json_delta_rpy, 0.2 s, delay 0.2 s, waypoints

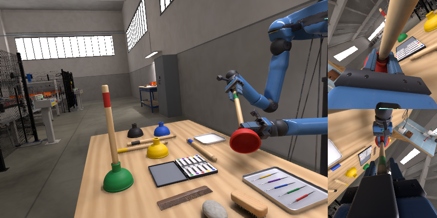R 505 -93 241, 48 77 -43, -38 62 68, 42. L 634 107 130, 98 13 16, 20 -57 -80, 32. Base. Camera 1130 738 367, -27 -95 -16, -95 29 -9

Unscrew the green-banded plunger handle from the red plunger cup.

{"right": {"position": {"x": -0.3, "y": 0.5, "z": -0.7}, "rotation": {"roll": 12.2, "pitch": 24.2, "yaw": -10.6}}, "left": {"position": {"x": -0.5, "y": 0.1, "z": 0.3}, "rotation": {"roll": -0.3, "pitch": 0.4, "yaw": -0.3}, "grip": 0.00}, "base": {"forward": -0.3, "left": -0.3, "turn_left": 0.0}}
